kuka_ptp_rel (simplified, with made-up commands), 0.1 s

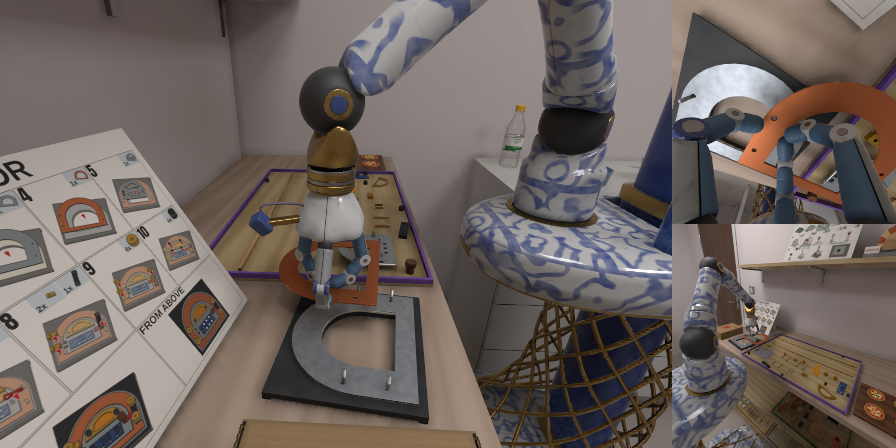R joints -49 39 -24 96 21 48 109, 483 262 55, 1 2 -100, -7 -100 -3, 17, tips 0 -32 133, 6 6 134, -7 6 134. Torso joints 550. Base. Camera 451 669 348, 5 -90 -42, -100 -6 1

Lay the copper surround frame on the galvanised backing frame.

PTP_REL {A1 -2.36, A2 0.99, A3 0.18, A4 -1.87, A5 -0.06, A6 0.79, A7 3.05}
GRIP(2.1)
